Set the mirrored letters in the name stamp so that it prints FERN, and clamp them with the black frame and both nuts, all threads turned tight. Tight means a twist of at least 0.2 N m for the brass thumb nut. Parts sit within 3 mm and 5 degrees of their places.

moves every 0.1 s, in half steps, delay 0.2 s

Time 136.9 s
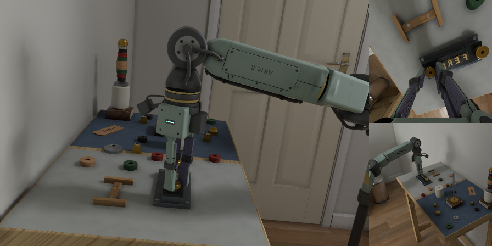C516 R504574415500600500558500581023e592532426

R502500500500614500500
R500500500500614500500
R500500500500614500500
R500500500500612500500
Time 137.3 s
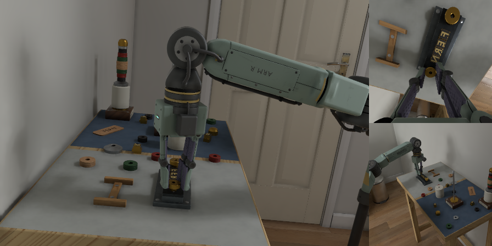C516 R504574415500600500599500512023e592533426

R500500500500614500500
R500500500500614500500
R500500500500614500500
R500500500500614500500
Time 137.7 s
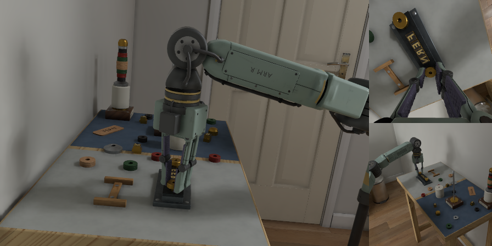C516 R504574415500600500576500435023e592534426

R500500500500590500500
R500500502500546500500
hold
hold
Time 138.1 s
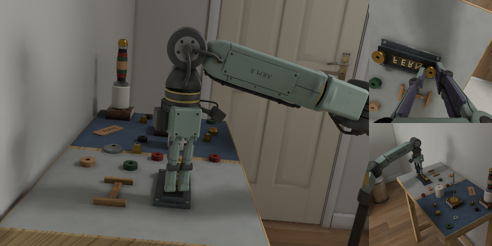C516 R504574415500600500525500403023e591534426

R500500500500500500510
hold
hold
R500500500
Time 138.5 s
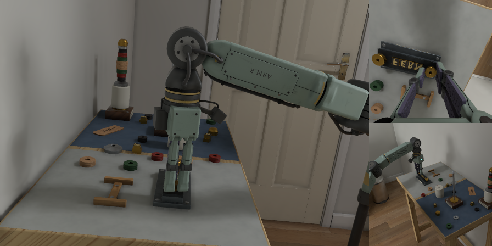C516 R504574415500600500524500403031e591534426

R500500500500492500500
R500500500500454500500
R500500500500412500500
R500500500500390500500
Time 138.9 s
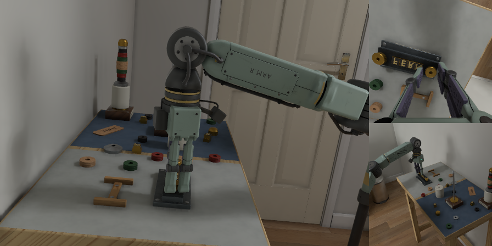C516 R504574415500600500537500407034e591534426

R500498500500386500500
R500498500500388500500
R500500500500386500500
R500500498500386500500
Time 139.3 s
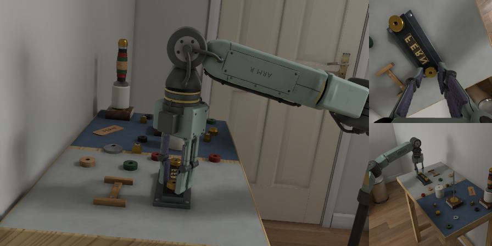C516 R504574415500600500593500464034e592533426

R500500498500386500500
R500500500500386500500
R500500500500386500500
R500500500500388500500
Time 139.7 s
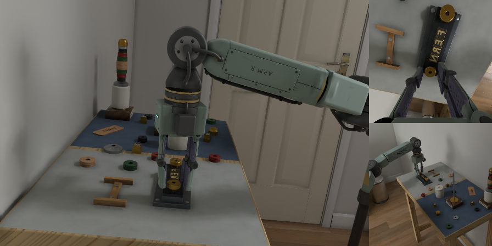C516 R504574415500600500584500554034e592532426

R500500500500386500500
R500500500500388500500
R500500500500388500500
R500500500500386500500
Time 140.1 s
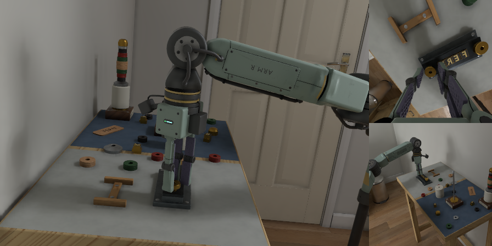C516 R504574415500600500527500596034e592531426

R500500500500386500500
R500500500500388500500
R502500500500388500500
R502500500500388500500
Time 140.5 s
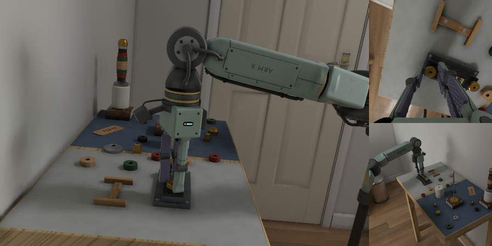C516 R504574415500600500446500584034e592529427

R500500500500388500500
R500500500500386500500e498500500
R500500500500386500500
R500500500500386500500
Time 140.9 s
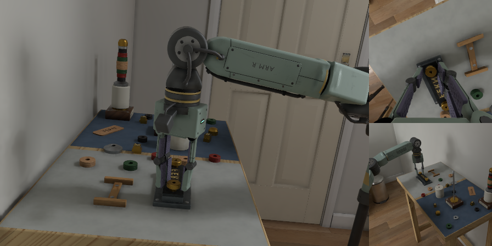C516 R504574415500600500401500517034e592528427

R500500500500386500500
R500500500500386500500
R500500500500386500500
R500500500500388500500
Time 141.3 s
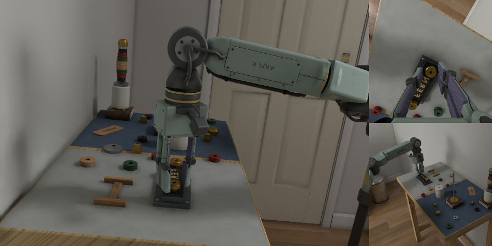C516 R504574415500600500422500438034e593527427

R500500502500396500500
R500500500500432500500
R500498500500476500500
R500500500
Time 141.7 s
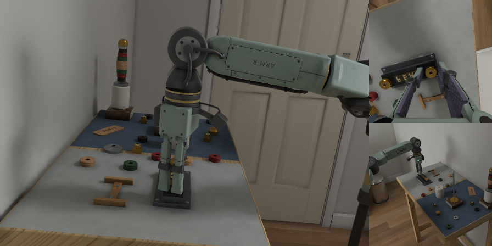C516 R504574415500600500480500402034e593525428

R500500500500500500485
hold
hold
hold
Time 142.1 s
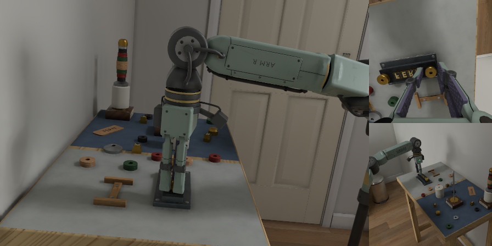C516 R504574415500600500482500402026e593525428

hold
hold
R500500500500508500492
R500500500500548500500
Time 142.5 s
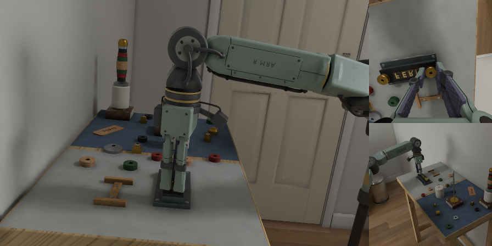C516 R504574415500600500482500402024e593525428

R500500500500588500500
R500500500500608500500
R500500500500614500500
R500500500500616500500
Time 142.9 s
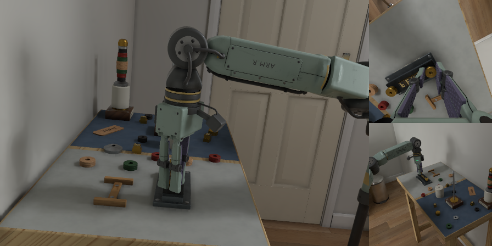C516 R504574415500600500434500424023e593526427

R500500500500612500500
R500500502500612500504
R500500502500614500500
R500500502500614500500
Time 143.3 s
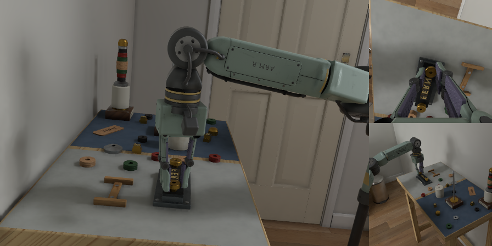C516 R504574415500600499400500509023e593528427

R500500502500616498500
R501500502500612498500
R501500502500614500500
R501500502502614500500
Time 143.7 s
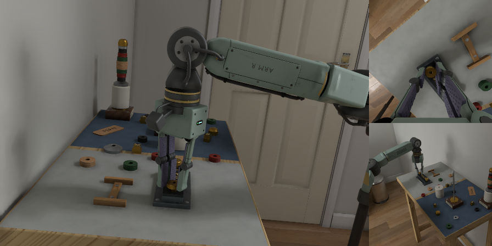C516 R504574415500600499432501573023e592530427

R501500502502612499500
R501500502500614498500
R501500502500614498500
R501500502500614498500
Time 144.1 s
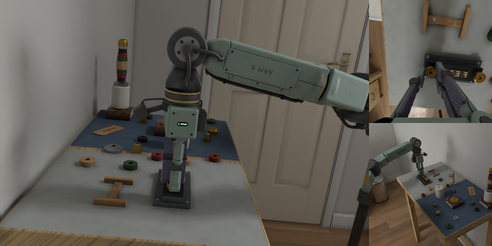C516 R504574415500600500509500600023e592531426

R501500502500614498500
R501500502500614500500
R502500500500614500500
R502500500500614498500
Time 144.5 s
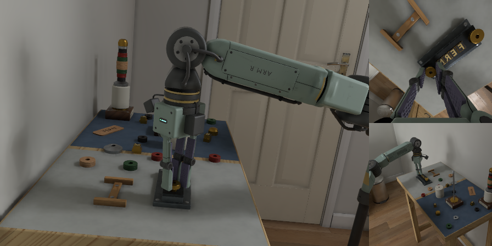C516 R504574415500600500580500560023e592532426

R502500500500612498500
R502500500500614498500
R502500500500614500500
R502500500500612500500
